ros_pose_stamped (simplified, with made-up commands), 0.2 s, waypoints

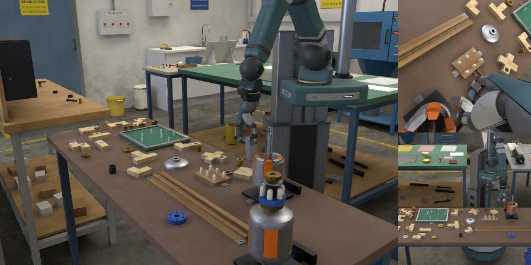R 365 -303 175, 48 37 -80, -63 -49 -60, 11, tips 16 48 121, 22 73 99, 5 75 104. Base. Camera 1526 -570 569, -95 7 -29, 8 100 -2
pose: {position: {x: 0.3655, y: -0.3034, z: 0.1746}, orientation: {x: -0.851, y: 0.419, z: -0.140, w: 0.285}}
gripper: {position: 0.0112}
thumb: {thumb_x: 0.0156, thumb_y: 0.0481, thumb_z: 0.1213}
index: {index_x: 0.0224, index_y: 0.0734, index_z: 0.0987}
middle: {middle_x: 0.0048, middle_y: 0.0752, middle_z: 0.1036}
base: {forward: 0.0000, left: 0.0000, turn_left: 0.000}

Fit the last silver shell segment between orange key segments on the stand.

pose: {position: {x: 0.3686, y: -0.2990, z: 0.1505}, orientation: {x: -0.855, y: 0.411, z: -0.137, w: 0.286}}
gripper: {position: 0.0000}
thumb: {thumb_x: 0.0165, thumb_y: 0.0629, thumb_z: 0.1142}
index: {index_x: 0.0223, index_y: 0.0701, index_z: 0.0981}
middle: {middle_x: 0.0049, middle_y: 0.0723, middle_z: 0.1029}
